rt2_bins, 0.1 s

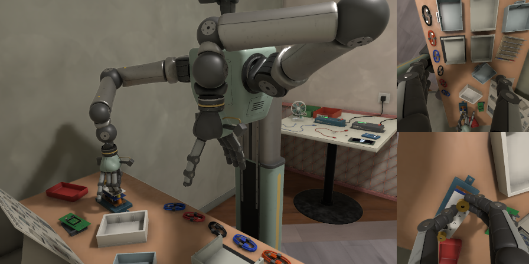R 469 -236 96, -1 0 -100, 73 68 -1, 16, tips 0 -17 145, 23 12 145, 0 17 147, -23 92 138. L 414 323 349, 1 1 -100, 100 0 1, 126, tips 0 76 145, 23 -74 147, 0 -74 147, -23 -74 147. Base. Camera 812 806 645, -57 -77 -30, -79 61 -5

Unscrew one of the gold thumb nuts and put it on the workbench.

0 129 129 128 129 129 173 252 128 128 128 128 128 128 128 128 128 128 127 129 128 128 128 128 128 128 0 128 128 128 128 128 128 128 128 128 128 128 128 128 128 128
